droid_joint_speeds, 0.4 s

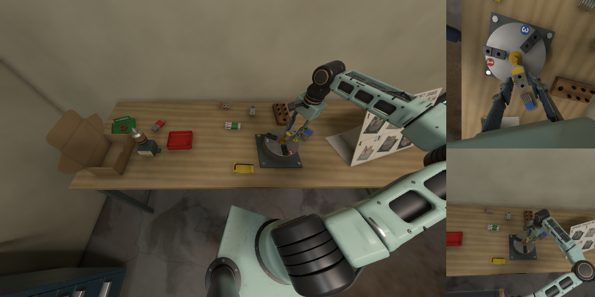R joints 54 74 90 102 -75 86 -90, 522 -21 972, 1 0 -100, 67 74 0, 42. Torso joints 393. Base. Camera -13 156 1517, 52 17 -84, 31 -95 0

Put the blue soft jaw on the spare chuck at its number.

[0.00, -0.10, 0.17, -0.08, 0.01, 0.11, -0.24, 0.67, 0.002, 0.000, 0.000, 0.000]
